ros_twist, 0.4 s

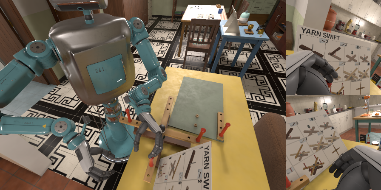R 520 -206 141, 40 65 -64, 85 -52 0, 39, tips 15 20 124, 21 74 125, 4 74 125. L 579 -94 203, 42 -77 -48, -88 -47 -1, 39, tips 15 -19 125, 21 -74 126, 5 -74 125. Base. Camera 759 -207 678, -60 41 -69, 59 81 -4

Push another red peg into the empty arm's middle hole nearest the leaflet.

right_twist: {linear: {x: 0.000, y: 0.000, z: 0.000}, angular: {x: 0.00, y: 0.00, z: 0.00}}
right_gripper: {position: 0.039}
right_thumb: {thumb_x: 0.000, thumb_y: 0.000, thumb_z: 0.000}
right_index: {index_x: 0.000, index_y: 0.000, index_z: 0.000}
right_middle: {middle_x: 0.000, middle_y: 0.000, middle_z: 0.000}
left_twist: {linear: {x: -0.004, y: -0.003, z: -0.027}, angular: {x: 0.00, y: 0.00, z: 0.00}}
left_gripper: {position: 0.039}
left_thumb: {thumb_x: 0.000, thumb_y: 0.000, thumb_z: 0.000}
left_index: {index_x: 0.000, index_y: 0.000, index_z: 0.000}
left_middle: {middle_x: 0.000, middle_y: 0.000, middle_z: 0.000}
cmd_vel: {linear: {x: 0.000, y: 0.000}, angular: {z: 0.000}}
